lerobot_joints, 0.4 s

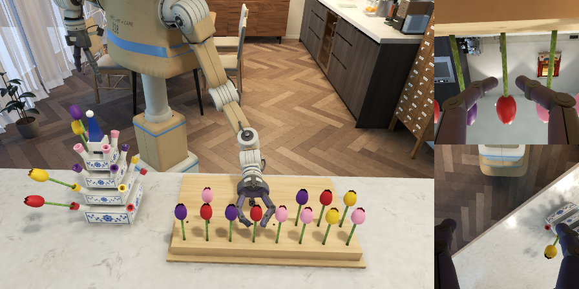R joints 116 -16 -90 87 -84 25 104, 283 37 340, 0 0 -100, 0 100 0, 126, tips 0 -74 146, 0 74 147. L joints -16 12 61 66 -20 21 -78, 240 738 110, 75 66 -9, -66 75 0, 22, tips 0 20 146, 0 -19 147. Torso joints 742. Base. Camera 678 1019 714, -59 -57 -57, -69 73 0
{"right_j1.pos": 116.1, "right_j2.pos": -15.9, "right_j3.pos": -89.7, "right_j4.pos": 86.6, "right_j5.pos": -84.2, "right_j6.pos": 25.4, "right_j7.pos": 103.8, "right_grip.pos": 100, "right_thumb_x.pos": 0.0, "right_thumb_y.pos": -74.4, "right_thumb_z.pos": 146.1, "right_index_x.pos": 0.0, "right_index_y.pos": 73.6, "right_index_z.pos": 146.7, "left_j1.pos": -15.7, "left_j2.pos": 12.3, "left_j3.pos": 61.1, "left_j4.pos": 66.4, "left_j5.pos": -20.5, "left_j6.pos": 21.1, "left_j7.pos": -78.5, "left_grip.pos": 17, "left_thumb_x.pos": 0.0, "left_thumb_y.pos": 19.7, "left_thumb_z.pos": 146.3, "left_index_x.pos": 0.0, "left_index_y.pos": -18.9, "left_index_z.pos": 146.9, "t1.pos": 742.4, "forward.pos": 0.0, "left.pos": 0.0, "turn_left.pos": 0.0}

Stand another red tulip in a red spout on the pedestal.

{"right_j1.pos": 116.1, "right_j2.pos": -16.0, "right_j3.pos": -89.7, "right_j4.pos": 86.5, "right_j5.pos": -84.3, "right_j6.pos": 25.4, "right_j7.pos": 103.8, "right_grip.pos": 100, "right_thumb_x.pos": 0.0, "right_thumb_y.pos": -74.4, "right_thumb_z.pos": 146.1, "right_index_x.pos": 0.0, "right_index_y.pos": 73.6, "right_index_z.pos": 146.8, "left_j1.pos": -14.9, "left_j2.pos": 13.3, "left_j3.pos": 60.7, "left_j4.pos": 65.4, "left_j5.pos": -20.2, "left_j6.pos": 20.5, "left_j7.pos": -78.5, "left_grip.pos": 18, "left_thumb_x.pos": 0.0, "left_thumb_y.pos": 20.0, "left_thumb_z.pos": 146.3, "left_index_x.pos": 0.0, "left_index_y.pos": -19.0, "left_index_z.pos": 146.8, "t1.pos": 742.4, "forward.pos": -0.1, "left.pos": 0.1, "turn_left.pos": 0.0}
